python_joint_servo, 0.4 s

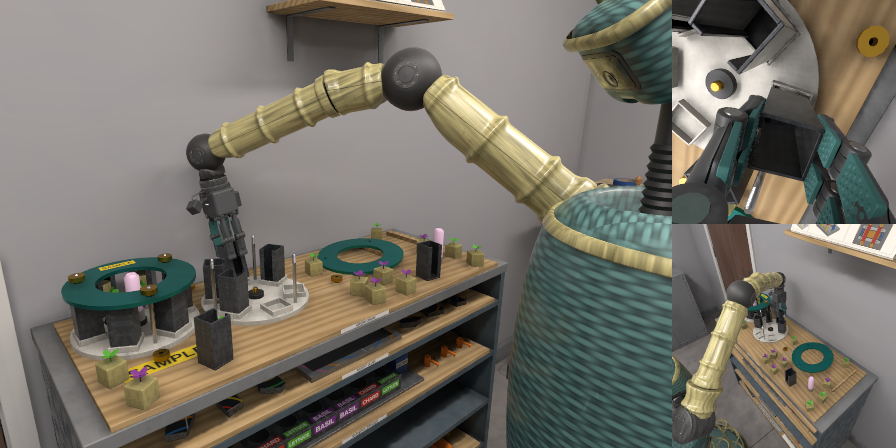R joints 132 -6 18 66 -12 -77 125, 872 -20 994, -15 -9 -98, 96 -25 -12, 44. Torso joints 511. Base. Camera 46 690 1362, 56 -78 -28, -81 -59 0
arm.servo_j([2.303, -0.113, 0.308, 1.144, -0.202, -1.341, 2.183])
arm.gripper.move(0.044)
torso.move(0.511)
base.move(0.000, 0.000, 0.000)

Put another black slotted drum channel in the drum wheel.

arm.servo_j([2.321, -0.099, 0.311, 1.194, -0.195, -1.255, 2.191])
arm.gripper.move(0.038)
